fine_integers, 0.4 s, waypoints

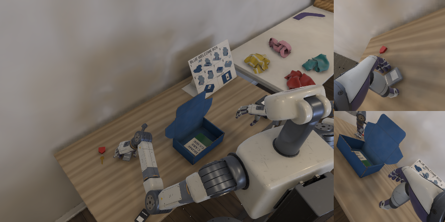R 469 -246 133, 24 24 -94, 66 67 34, 80, tips 15 0 124, 22 94 126, 4 94 126, -13 95 121, -27 92 108. L 569 437 15, 1 1 -100, -53 -85 -2, 65, tips 15 -4 125, 21 -84 126, 4 -82 125, -12 -83 121, -28 -106 101. Base. Camera -231 522 1169, 65 -26 -72, -37 -93 1
46924,-24551,13276,11224,27467,4865,7953,1511,-34,12440,2152,9409,12568,443,9429,12553,-1269,9486,12139,-2684,9210,10806,56926,43669,1488,-30022,8688,-127,6469,1549,-355,12470,2074,-8423,12560,445,-8225,12539,-1231,-8311,12145,-2774,-10595,10119,0,0,0

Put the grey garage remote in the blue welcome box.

46930,-24545,13274,11226,27469,4864,7907,1584,-47,12422,2224,9450,12566,447,9447,12554,-1294,9464,12117,-2757,9515,10691,56936,43684,1460,-30013,8684,-128,5289,1549,-825,12468,2072,-7676,12561,448,-7418,12542,-1226,-7505,12146,-2761,-10604,10134,5,-15,2
